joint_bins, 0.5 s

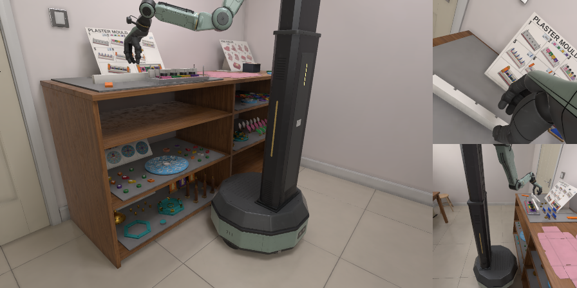R joints -52 25 77 -29 -79 50, 541 454 995, 0 -1 -100, 100 2 0, 32, tips 19 30 149, 31 81 150, 8 82 150, -13 48 80. Torso joints 826. Base. Camera -679 1173 1045, 62 -70 -35, -74 -67 2

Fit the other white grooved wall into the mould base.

123 158 59 122 160 149 72 128 128 128 128 128 128 128 128 128 128 128 128 128 128 128 128
